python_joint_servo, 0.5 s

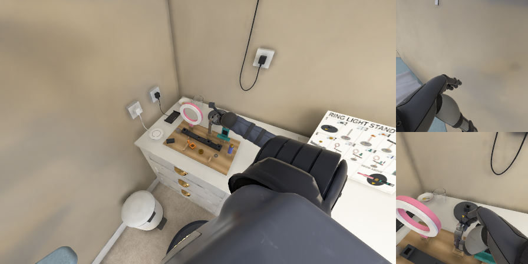R joints -20 49 11 114 13 -62 101, 471 -490 146, 52 18 -83, 33 -94 0, 23, tips 15 28 125, 24 66 126, 6 66 125, -10 40 66, -22 39 59. L joints 72 117 -69 135 45 -53 133, 427 501 429, 76 -21 -61, -26 -96 0, 96, tips 15 12 123, 21 -106 124, 4 -106 125, -13 -107 122, -28 -104 102. Torso joints 798. Base. Head -42 49. Camera 108 -52 705, 48 -43 -76, -67 -74 0
right.servo_j([-0.343, 0.848, 0.196, 1.993, 0.219, -1.081, 1.767])
right.gripper.move(0.023)
right.move_thumb(0.015, 0.028, 0.125)
right.move_index(0.024, 0.066, 0.126)
right.move_middle(0.006, 0.066, 0.125)
right.move_ring(-0.010, 0.040, 0.066)
right.move_little(-0.022, 0.039, 0.059)
left.servo_j([1.254, 2.048, -1.202, 2.363, 0.786, -0.921, 2.327])
left.gripper.move(0.096)
left.move_thumb(0.015, 0.012, 0.123)
left.move_index(0.021, -0.106, 0.124)
left.move_middle(0.004, -0.106, 0.125)
left.move_ring(-0.013, -0.107, 0.122)
left.move_little(-0.028, -0.104, 0.102)
torso.move(0.798)
base.move(0.000, 0.000, 0.000)
head.move(-0.732, 0.863)

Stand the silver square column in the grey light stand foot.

right.gripper.move(0.002)
right.move_thumb(0.016, 0.040, 0.122)
right.move_index(0.023, 0.058, 0.124)
right.move_middle(0.006, 0.059, 0.124)
right.move_ring(-0.010, 0.040, 0.065)
right.move_little(-0.021, 0.039, 0.058)
base.move(0.000, 0.000, 0.001)
